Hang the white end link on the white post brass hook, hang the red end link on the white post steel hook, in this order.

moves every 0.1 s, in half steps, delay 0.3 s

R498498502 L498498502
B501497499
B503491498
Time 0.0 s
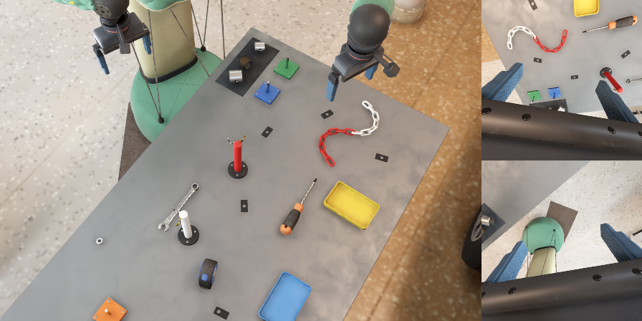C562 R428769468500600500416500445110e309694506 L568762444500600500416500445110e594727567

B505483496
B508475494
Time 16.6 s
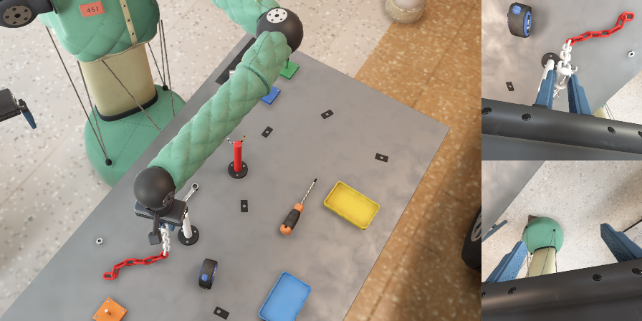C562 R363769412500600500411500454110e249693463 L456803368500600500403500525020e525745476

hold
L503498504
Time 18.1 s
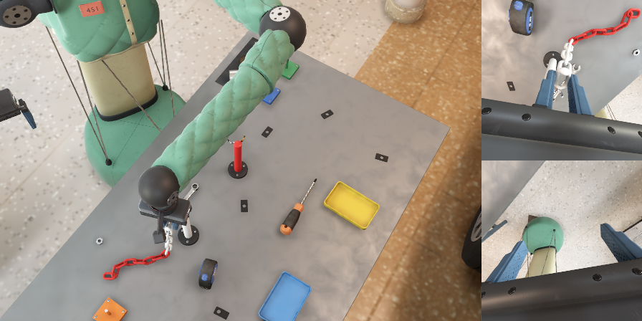C562 R363769412500600500411500454110e249693463 L459805370500600500403500526020e527745477

L500514504
L500514504
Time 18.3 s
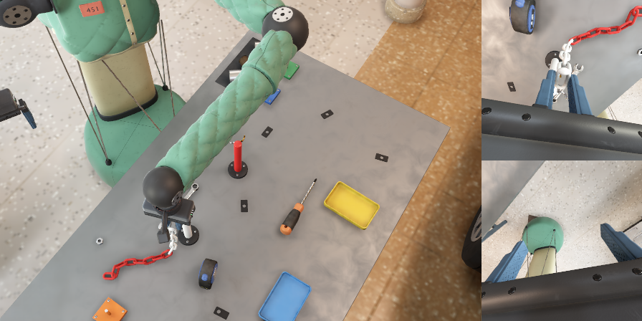C562 R363769412500600500411500454110e249693463 L461808371500600500403500525020e529746478

L502514502
L502510502
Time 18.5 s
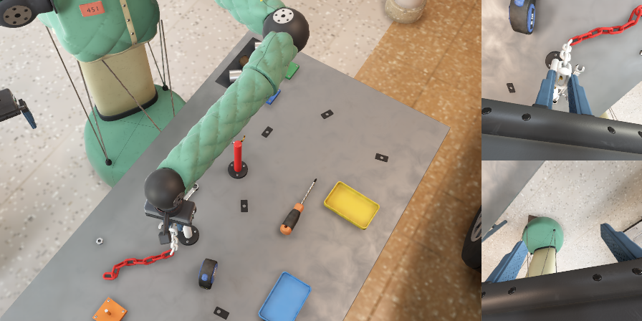C562 R363769412500600500411500454110e249693463 L461810371500600500403500525020e529747478

hold
hold
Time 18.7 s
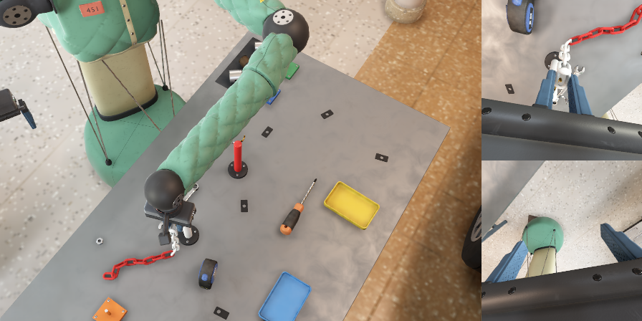C562 R363769412500600500411500454110e249693463 L461812371500600500403500525020e529748478

hold
hold
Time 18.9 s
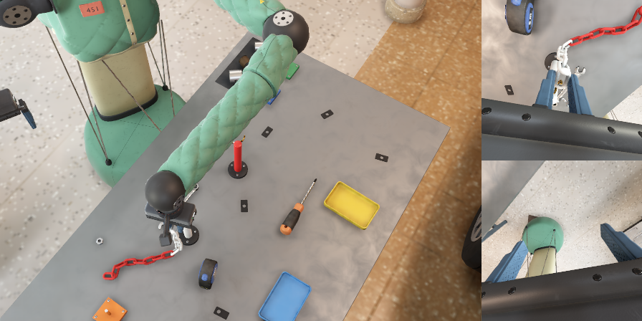C562 R363769412500600500411500454110e249693463 L461813371500600500403500525020e529749478

hold
hold
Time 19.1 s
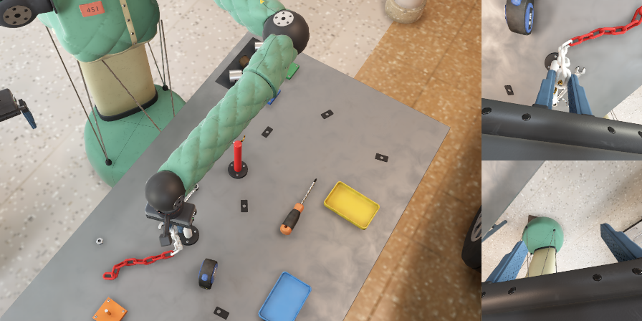C562 R363769412500600500411500454110e249693463 L461813371500600500403500525020e530749478

hold
hold
L502498504500500500513
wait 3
